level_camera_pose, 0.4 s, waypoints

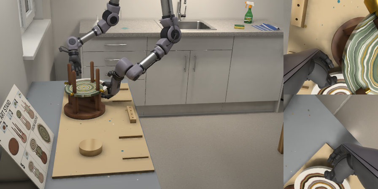R -405 747 2017, 24 37 -89, -10 93 36, 27, tips 16 26 124, 22 68 126, 5 67 125, -11 40 66, -27 38 59. L -209 747 1776, -82 37 42, -33 -93 17, 26, tips 15 -27 124, 22 -67 125, 5 -67 125, -11 -40 66, -27 -38 59. Base. Camera 1629, 1 39 92, 100 -3 0
R399687754524537411490593536027t500500500i500500500m500500500r500500500l500500500 L448687694418537542467407517026t500500500i500500500m500500500r500500500l500500500 B500500500

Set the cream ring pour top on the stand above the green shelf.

R404692748525538411490593536027t500499500 L443692700418538542467407517025t500501500i500501500
